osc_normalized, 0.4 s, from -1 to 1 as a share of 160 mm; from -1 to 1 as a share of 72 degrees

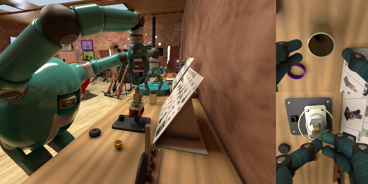R 522 16 233, 5 0 -100, 100 0 5, 0, tips 0 -8 145, 12 7 146, -12 7 147. L 553 333 113, 0 -1 -100, 100 -8 0, 60, tips 0 39 145, 12 -38 146, -12 -38 146. Base. Camera 657 -566 328, -22 94 -26, 97 23 -1

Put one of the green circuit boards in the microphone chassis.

[0.000, 0.000, -0.183, 0.000, 0.000, 0.000, 1.00, 0.000, 0.000, 0.000, 0.000, 0.000, 0.000, 0.000, 0.000, 0.000, 0.000, 0.000, 0.000, 0.000, 0.000, 0.000, 0.04, 0.000, 0.000, 0.000, 0.000, 0.000, 0.000, 0.000, 0.000, 0.000, 0.000, 0.000, 0.000]
